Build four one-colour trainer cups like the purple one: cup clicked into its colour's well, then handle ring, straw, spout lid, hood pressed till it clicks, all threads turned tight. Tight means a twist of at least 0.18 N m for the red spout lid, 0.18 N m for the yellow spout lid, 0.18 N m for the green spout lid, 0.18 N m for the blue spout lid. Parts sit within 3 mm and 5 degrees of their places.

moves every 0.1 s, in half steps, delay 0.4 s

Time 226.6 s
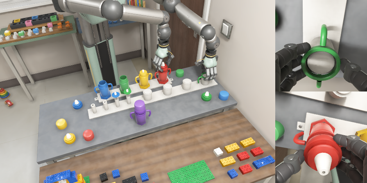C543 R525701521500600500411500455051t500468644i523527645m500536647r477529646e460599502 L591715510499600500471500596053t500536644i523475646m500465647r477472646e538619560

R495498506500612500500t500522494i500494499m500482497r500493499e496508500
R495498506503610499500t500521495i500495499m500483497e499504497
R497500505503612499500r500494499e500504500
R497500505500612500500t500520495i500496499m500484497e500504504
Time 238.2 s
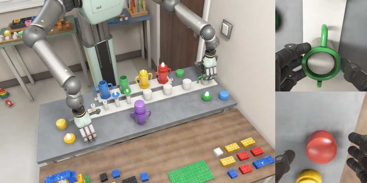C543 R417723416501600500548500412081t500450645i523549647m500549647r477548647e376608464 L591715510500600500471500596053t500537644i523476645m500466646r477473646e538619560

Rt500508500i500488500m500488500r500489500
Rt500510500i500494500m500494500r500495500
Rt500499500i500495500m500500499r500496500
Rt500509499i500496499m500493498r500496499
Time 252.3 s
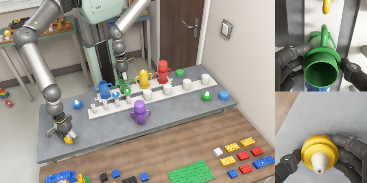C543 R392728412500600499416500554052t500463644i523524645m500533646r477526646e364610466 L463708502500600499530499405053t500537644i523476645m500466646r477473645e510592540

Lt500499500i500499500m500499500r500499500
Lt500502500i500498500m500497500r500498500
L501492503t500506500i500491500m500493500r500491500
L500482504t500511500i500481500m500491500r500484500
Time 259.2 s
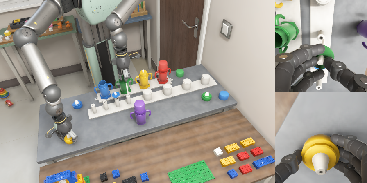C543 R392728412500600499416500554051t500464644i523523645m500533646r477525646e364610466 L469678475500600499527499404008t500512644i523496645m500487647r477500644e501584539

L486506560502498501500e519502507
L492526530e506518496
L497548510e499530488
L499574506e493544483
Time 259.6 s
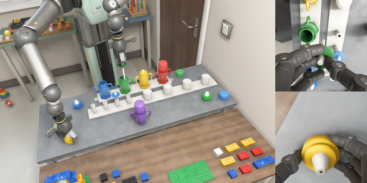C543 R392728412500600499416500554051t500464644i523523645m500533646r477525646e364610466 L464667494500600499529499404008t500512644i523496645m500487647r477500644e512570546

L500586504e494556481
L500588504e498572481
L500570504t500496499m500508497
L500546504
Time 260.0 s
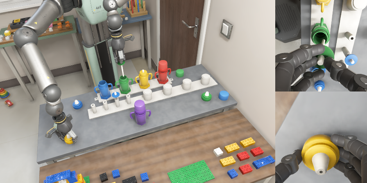C543 R392728412500600499416500554051t500464644i523523645m500533646r477525646e364610466 L462672501500600499530499405008t500512644i523496645m500487647r477500644e514573546

L501520503
hold
hold
hold
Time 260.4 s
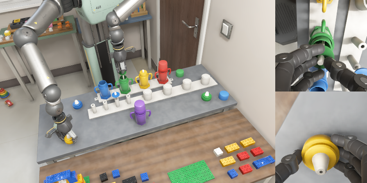C543 R392728412500600499416500554051t500464644i523523645m500533646r477525646e364609466 L462691502500600500530500405008t500512644i523496645m500487647r477500644e514586543

L499504502501500503500
L499510502504500504500
L499514502
L500514500
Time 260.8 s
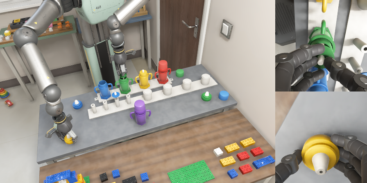C543 R392728412500600499416500554051t500464644i523523645m500533646r477525646e364609466 L462694501500600500530500405008t500513644i523496645m500487647r477500644e514588542

L501512503
L500508504
L500504504
L501500503
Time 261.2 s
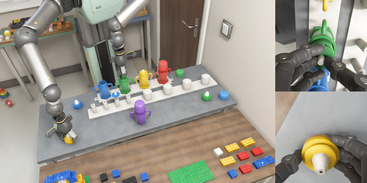C543 R392728412500600499416500554051t500464644i523523645m500533646r477525646e364609466 L462696501498600502530502405008t500513644i523496645m500487647r477500644e513590542

hold
hold
Rt500546480m500465488r500474490 Lt500498499m500504498
Lt500501500m500501500
R502488505500498500500 Li500499500m500499500r500499500
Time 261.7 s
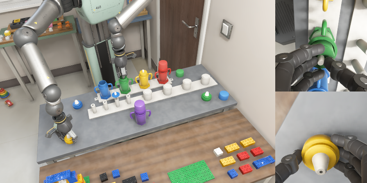C543 R392728412500600499416500554051t500464644i523523645m500533646r477525646e364609466 L462698501498600502530502405008t500513644i523496645m500487647r477500644e513591542

R506476510500496500500 Lt500501500
R521450524500486500500 Lt500501500i500498500m500499500r500498500
R542426541500472500500 Lt500502500i500498500m500499500r500498500
R565408566500456500500 Lt500506500i500494500m500495500r500494500
R585398585500442500500 Lt500511500i500487501m500490499r500486501
R596396595502436501500 L503488504t500516501i500484502m500488500r500480502
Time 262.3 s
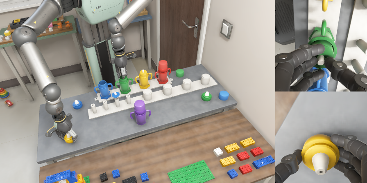C543 R393726413500600500415500553051t500464644i523523645m500533646r477525646e363608466 L462698501498600502530502405010t500514644i523496645m500486647r477500644e513591542

R599402597502434501500 L510474503t500520500i500483502m500489500r500480502
R599422597502432501500e538458490 L531448500t500514500i500485501m500490500r500483501
R597446597502432501500e558462487 L557426502t500506500m500494500r500489500
R598468598502434501500 L587422501t500500501m500497500
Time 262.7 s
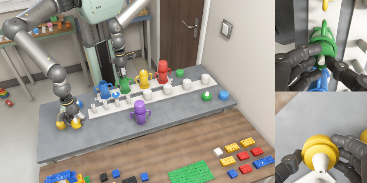C543 R406707426500600499403501523051t500464644i523523645m500533646r477525646e357597468 L462698501498600502530502405018t500518644i523490645m500482647r477494644e513591542

R598488598502434501500 L610436504500500500500t500498500r500497500
R600498599503432499500 L623458505t500498500
R599498597503434499500 L629482506499500497500e558478549
R596498595502434501500 L631496510e555486550
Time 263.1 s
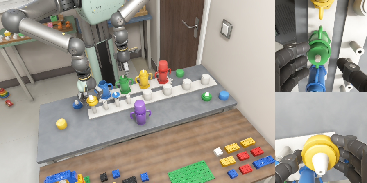C543 R428690447500600499404500471051t500464644i523523645m500533646r477525646e363588467 L469687501498600501530502405047t500535645i523472647m500470646r477473646e519584546

R595498597500434500500 L635498516e553494551
R597500597501434498500 L642498520e551496555
R599498597501432498500 L648498525498500499500e549498558
R596498595500434500500 L648500529e544500555
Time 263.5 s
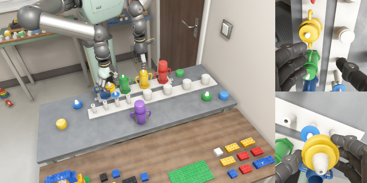C543 R450688468500600499431500428051t500464644i523523645m500533646r477525646e384585464 L495678502499600501530501405046t500533645i523470647m500469647r477470646e534576557

R596498595502436501500 L650498530
R587498586501442498500 L641498530499500497500
R572500574501448498500e585496549 L627500528e527522531
R546508547501466498500e558500536 L582506519e518528518
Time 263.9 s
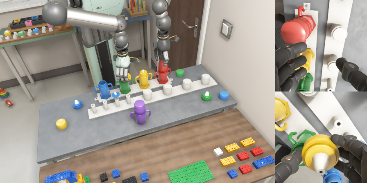C543 R471689489500600499475499403051t500464644i523523645m500533646r477525646e410584467 L526678505499600500530501405046t500533645i523470647m500469647r477470646e546575570

R523518525501482498500 L546512512e507520504
R504524509 L514508503
R496524500 L498500499
R496512498500500500500
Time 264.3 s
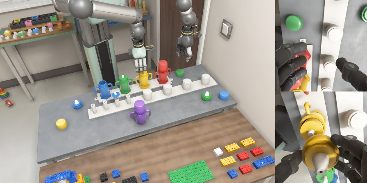C543 R491689508500600500520500402051t500464644i523523645m500533646r477525646e433583478 L558678512499600499530500404046t500533645i523470647m500469647r477470646e553576580

R497502501
hold
hold
hold
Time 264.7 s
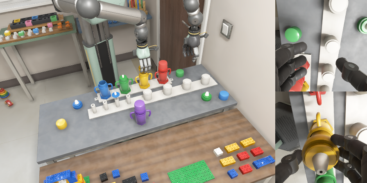C543 R494694512500600500528500404051t500464644i523523645m500533646r477525646e438585480 L564680513500600500530500405046t500533645i523470647m500469647r477470646e554579582

hold
R496500498 L494498499
R495500497 L492498498
hold
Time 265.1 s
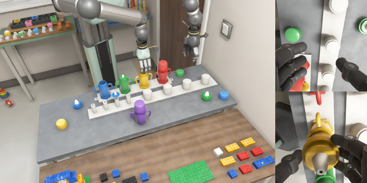C543 R494694512500600500528500404051t500464644i523523645m500533646r477525646e438586480 L565680513500600499530499405046t500533645i523470647m500469647r477470646e554579582

hold
hold
R498504504498500499500 L497498501
R497510505496500498500
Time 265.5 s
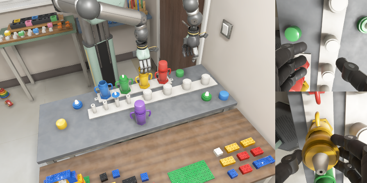C543 R494694511500600500528500404051t500464644i523523645m500533646r477525646e438586480 L564680513500600500530500405046t500533645i523470647m500469647r477470646e554579581

R498516504496500498500
R497520501
R497518501
R497512501500504500500
R497504501500526500500
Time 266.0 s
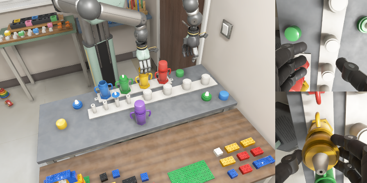C543 R494696512501600499528498404051t500464644i523523645m500533646r477525646e438587481 L564680512500600500530500405046t500533645i523470647m500469647r477470646e554579581

R496502503500554500500
R497502501502582501500
R496502503502604501500
R496502503500612500500
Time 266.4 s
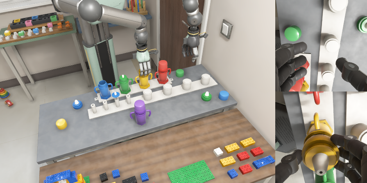C543 R494699511501600498524498403051t500464644i523523645m500533646r477525646e439589481 L564680512500600500530500405046t500533645i523470647m500469647r477470646e554579581

R496504503502614501500e494528495 Le497504492
R496504503502612501500e497510496
R496502504502614501500
R496502504502614501500e496506498 Le498504495
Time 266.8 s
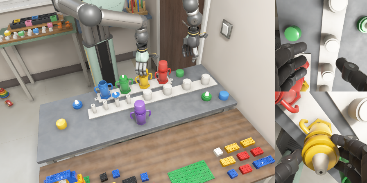C543 R494699511499600499460498408051t500464644i523523645m500533646r477525646e438594479 L564680512500600500530500405046t500533645i523470647m500469647r477470646e554579581

R497504505502616501500
R497504505502616501500e496506496
R497502505502614501500t500545481m500464487r500473489e494508495
R499504506502614501500
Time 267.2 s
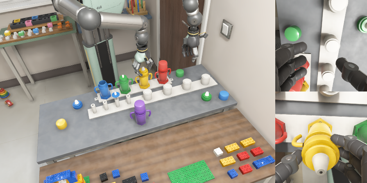C543 R493700511498600501405499470051t500464644i523523645m500533646r477525646e437598478 L564680513500600500530500405046t500533645i523470647m500469647r477470646e554579581

R499504506502616501500
R499502506502616501500e491512496
R499504506502616501500e496500498
R501504507502612501500
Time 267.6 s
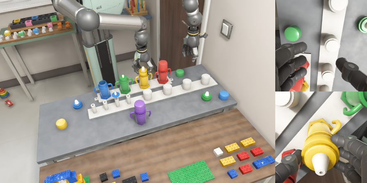C543 R493700511499600503415498553051t500464644i523523645m500533646r477525646e435598477 L564680512500600500530500405046t500533645i523470647m500469647r477470646e554579581

R501502507503612499500e493508496
R502504505503614499500
R502504505502614501500e504504502
R500502504502614501500e504504502
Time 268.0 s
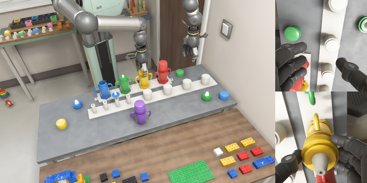C543 R493700512502600503486497599051t500464644i523523645m500533646r477525645e433601476 L564680512500600500530500405046t500533645i523470647m500469647r477470646e554579581

R500502504503614499500e500498500
R501504503503612499500e504502502
R501504503503614499500e509500504
R501502503503614499500e509502504
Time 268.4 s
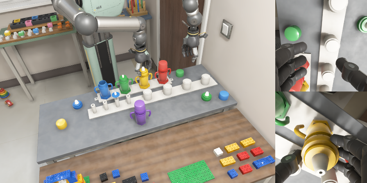C543 R493700512504600501566497575051t500464644i523522645m500532646r477525645e433602476 L564680512500600500530500405046t500533645i523470647m500469647r477470646e554579581

R501504503501610498500
R498502504500592500500
R498502504500564500500
R498502504501536498500
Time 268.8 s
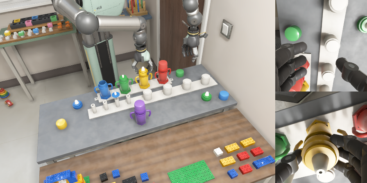C543 R494700512504600500600496499051t500464644i523522645m500532646r477525645e434601476 L564680512500600500530499405046t500533645i523470647m500469647r477470646e554579581

hold
hold
Rt500536488i500483494m500473492r500480493
Rt500513498i500494498m500490498r500493498
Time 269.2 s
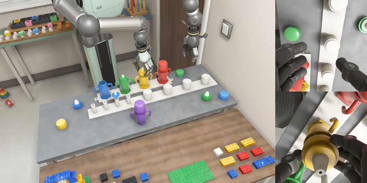C543 R494700512502600498582497443051t500464644i523522645m500532646r477525645e434605477 L564680512500600500530500405046t500533645i523470647m500469647r477470646e554579581

Rt500499500i500501500m500500501r500500501
Rm500501500r500501500
hold
R498502504500494500500t500500499i500501500m500500499r500500499e505492503
R498500504500472500500t500498500i500503500m500502500r500502500
R496496503500446500500t500493500i500510500m500506500r500509500
R495496502502416501500t500489501i500516501m500509500r500518500
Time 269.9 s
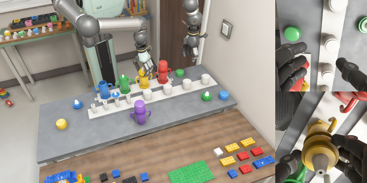C543 R494700512503600498580497441055t500461644i523524645m500535647r477527646e434605476 L564680512500600500530500405046t500533645i523470647m500469647r477470646e554579581

R496496500501396503500t500492501i500515501m500507500r500517500
R496496498499386502500t500496501r500509501e511468505
R497498501500384500500t500501500m500501500r500501500
R497498501500382500500t500503500
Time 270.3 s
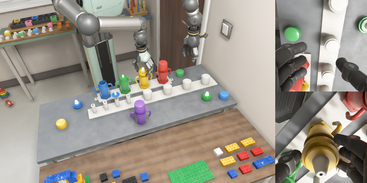C543 R494700512503600499594497467062t500458644i523530646m500538646r477532646e434603477 L564680513500600500530500405046t500533645i523470647m500469647r477470646e554579581

R496498503500384500500e513470511
R497498501500384500500r500499500
R496498498499384497500
R498498499499384497500e512468513
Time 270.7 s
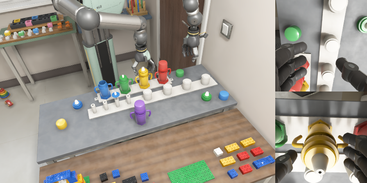C543 R494700512502600501587498550073t500453645i523542646m500543646r477544646e435597477 L564680513500600500530500405046t500533645i523470647m500469647r477470646e554578581

R497498501500384500500
R497498501500384500500 L497498501
R497498501500384500500e515468519
R497498501498386499500
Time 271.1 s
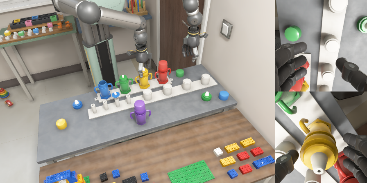C543 R494700512502600501517498599071t500455645i523542646m500543646r477543646e437590479 L564680513500600500530500405046t500533645i523470647m500469647r477470646e554579581

R497498501499384497500e517466524
R498498499501384498500
R496498498500386500500
R496498500498386499500
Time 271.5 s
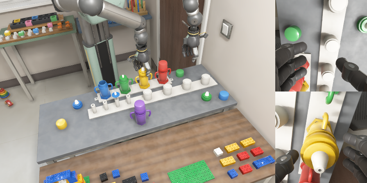C543 R494700512500600501435499576070t500455645i523542646m500543646r477543646e441583483 L564680512500600500530500405046t500533645i523470647m500469647r477470646e554579581

R497498501500384500500e511488514
R497498501500386500500e504502502
R497500501501386498500
R497500501501386498500e500500500
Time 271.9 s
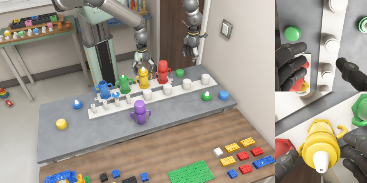C543 R493700512500600501400500498070t500455645i523542646m500543646r477543646e444576488 L564680512500600500530500405046t500533645i523470647m500469647r477470646e554579581

R497498501498384499500e502502501
R497498501498384499500e503498504
R497498501500390500500
R497498501500408500500e500500500
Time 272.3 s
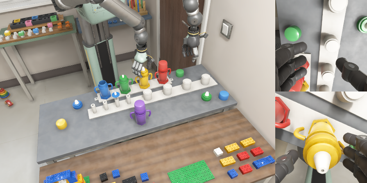C543 R494700512500600500437500422070t500455645i523542646m500543646r477543646e446573491 L564680512500600500530500405046t500533645i523470647m500469647r477470646e554579581

R496498498501434498500
R496500498501466498500
R496500500500488500500
hold
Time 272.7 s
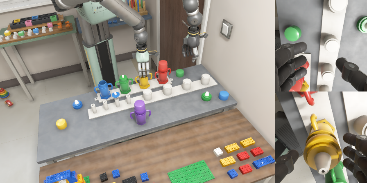C543 R494700512500600499517499402070t500455645i523542646m500543646r477543646e446571492 L564680512500600500530500405046t500533645i523470647m500469647r477470646e554579581

hold
hold
hold
R498498499t500504500i500496500m500496500r500496500
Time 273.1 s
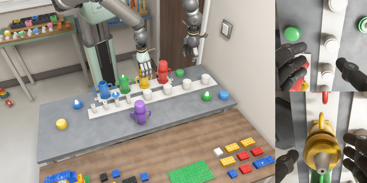C543 R493700512501600500539500408070t500455645i523542646m500543646r477543646e446571492 L564680512500600500530500405046t500533645i523470647m500469647r477470646e554579581

Rt500507500i500493500m500493500r500493500
R498498499t500510500i500490500m500490500r500490500
R498498499500506500500t500501500i500499500m500499500r500499500
R497498501500526500500t500513498i500494499m500494499r500493499
R497500501500552500500t500530491i500485497m500485497r500485497
R497500501500582500500t500546480i500474494m500474494r500474494e482546464
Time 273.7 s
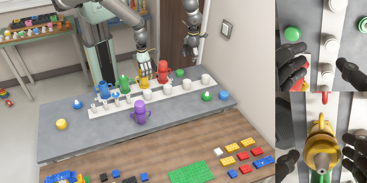C543 R494700512501600500539500408065t500457645i523539646m500540646r477540646e446571492 L564680512500600500530500405046t500533645i523470647m500469647r477470646e554579581

R496498498500602500500t500545478i500477493m500470492r500477494
R496500498500610500500t500543479i500480495m500467491r500476494
R496500500499610502500t500539483i500484496m500469493r500479495
R496498500502612501500t500535486i500486497m500472494r500482496
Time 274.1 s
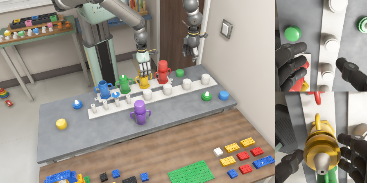C543 R494700512501600500520500402053t500466644i523531646m500537646r477531645e445573490 L564680513500600500530500405046t500533645i523470647m500469647r477470646e554579581

R495500502502614501500t500532489i500488498m500474495r500484497
R494500504500610500500t500528491i500490498m500476495r500486497
R494500504500610500500t500526492i500491498m500477496r500487497
R495500506502612501500t500525493i500492498m500478496r500488497
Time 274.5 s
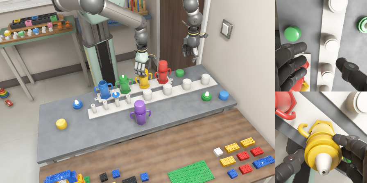C543 R494700512500600500443500418051t500468644i523526645m500536646r477529646e442583484 L564680512500600500530500405046t500533645i523470647m500469647r477470646e554579581

R495500506503610499500t500524493i500493498m500479496r500489497e489522490
R496500507501610498500t500523494m500480497r500490498e494516495
R496500509502610501500i500494499e494526495 Le497506492
R497500510502610501500e493534492
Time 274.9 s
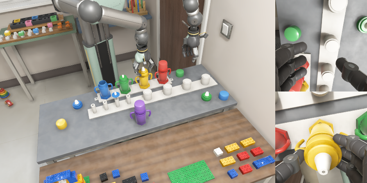C543 R494700511500600500400500491052t500467644i523527646m500536647r477529646e438591480 L564680512500600500530500405046t500533645i523470647m500469647r477470646e554579581

R500500509503610499500e492534494 Le497508492
R500500509503610499500e494530495
R500502509500612500500t500523494m500482496r500491498e500522500
R503502508500612500500t500522494i500495499e505504503
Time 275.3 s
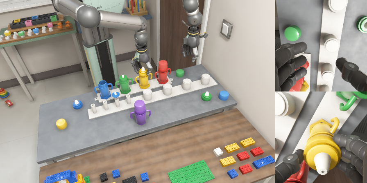C543 R493700511500600501428500569052t500466644i523526646m500536647r477529646e436596478 L564680512500600500530500405046t500533645i523470647m500469647r477470646e554579581

R503500508503612499500r500492498e504500502 Le495498493
R503500508503612499500e502500501
R504502506501612498500e505502503
R504500506500612500500t500524494i500495499r500491498e505512503
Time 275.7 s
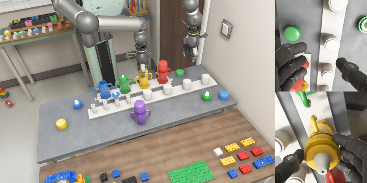C543 R493701511501600501504499600052t500466644i523526646m500536647r477529646e434601477 L564680512500600500530500405046t500533645i523470647m500469647r477470646e555579581

R504500504500612500500e503502504
R503500504501612498500e504498502
R503502504501608498500e505494503
R504500502501586498500
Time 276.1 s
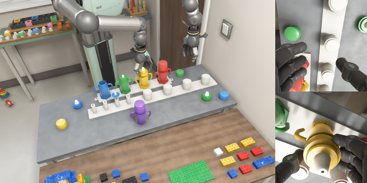C543 R493701512502600501578498563052t500466644i523526646m500535647r477528646e434601477 L564680512500600500530500405046t500533645i523470647m500469647r477470646e554579581

R502500501500562500500
R502500501501536498500
hold
hold
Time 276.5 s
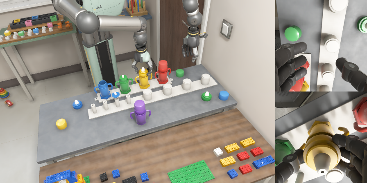C543 R493701512501600500599499483052t500466645i523526646m500535647r477528646e435601477 L564680513500600500530500405046t500533645i523470647m500469647r477470646e554579581

Rt500518496i500497499m500487498r500494499
Rt500506499i500499500m500495500r500498500
Rt500499500i500501500m500501500r500501500
R500500500498494499500e507492504
